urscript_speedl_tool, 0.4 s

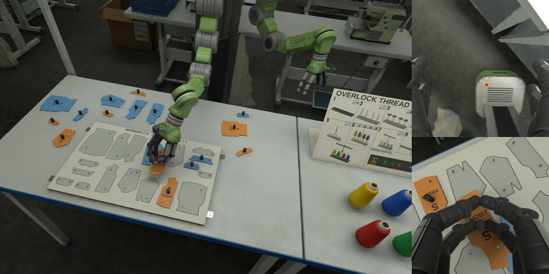R -139 744 540, -40 77 -50, -78 1 63, 0, tips 18 -6 146, 18 7 146, -18 12 147, -18 -12 147. L 584 741 1023, 9 98 -15, -84 0 -54, 126, tips 18 74 147, 18 -74 147, -18 -74 147, -18 74 147. Base. Camera 826, 4 75 66, 100 -6 0

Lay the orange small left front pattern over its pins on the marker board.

speedl(in_tool([0.186, 0.159, 0.159, -0.02, -0.02, 0.03]), a=5) # right
rq_move(255) # right
set_thumb([0.000, 0.000, 0.000]) # right
set_index([0.000, 0.000, 0.000]) # right
set_middle([0.000, 0.000, 0.000]) # right
set_ring([0.000, 0.000, 0.000]) # right
speedl(in_tool([0.000, 0.001, 0.000, 0.00, 0.00, 0.00]), a=5) # left
rq_move(0) # left
set_thumb([0.000, 0.000, 0.000]) # left
set_index([0.000, 0.000, 0.000]) # left
set_middle([0.000, 0.000, 0.000]) # left
set_ring([0.000, 0.000, 0.000]) # left
set_base([0.000, 0.000, 0.000])
